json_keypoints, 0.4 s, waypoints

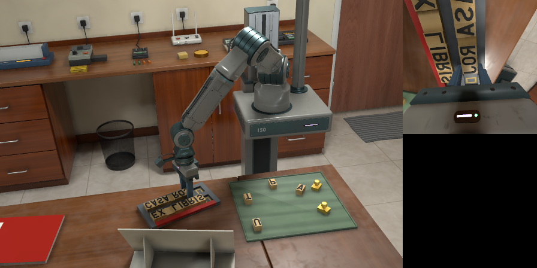R 408 -384 31, 1 0 -100, -92 -38 -1, 35. Base. Camera 1616 -417 928, -87 7 -49, 11 99 -5
{"arm": {"points": [407.2, -384.4, 150.9, 433.2, -373.8, 31.0, 382.5, -394.7, 30.8]}, "base": [0.0, 0.0, 0.000]}

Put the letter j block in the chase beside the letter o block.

{"arm": {"points": [407.2, -384.3, 149.8, 440.2, -371.0, 30.0, 375.6, -397.6, 29.6]}}
